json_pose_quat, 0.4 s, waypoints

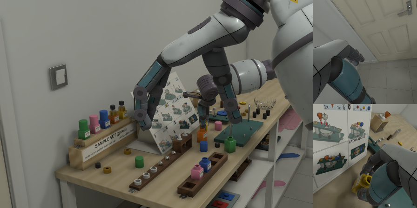R 575 -744 52, -1 0 -100, -12 -99 0, 30, tips 22 34 153, 33 84 154, 8 84 154. L 699 397 517, 0 0 -100, -100 0 0, 119, tips 21 14 152, 30 -130 154, 6 -130 154. Base. Camera 731 994 733, 4 -95 -31, -100 -3 -3
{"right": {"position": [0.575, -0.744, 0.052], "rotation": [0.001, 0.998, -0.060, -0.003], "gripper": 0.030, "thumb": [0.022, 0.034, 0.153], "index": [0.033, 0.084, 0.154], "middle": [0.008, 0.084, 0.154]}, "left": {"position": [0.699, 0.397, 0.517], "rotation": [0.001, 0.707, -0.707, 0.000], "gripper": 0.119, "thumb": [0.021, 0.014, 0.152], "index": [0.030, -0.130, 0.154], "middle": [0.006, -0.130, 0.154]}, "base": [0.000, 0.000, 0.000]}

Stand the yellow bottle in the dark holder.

{"right": {"position": [0.571, -0.723, 0.120], "rotation": [0.002, 0.999, 0.049, -0.003], "gripper": 0.015, "thumb": [0.025, 0.066, 0.142], "index": [0.031, 0.068, 0.150], "middle": [0.008, 0.067, 0.148]}, "left": {"position": [0.698, 0.397, 0.518], "rotation": [0.000, 0.707, -0.707, 0.000]}}
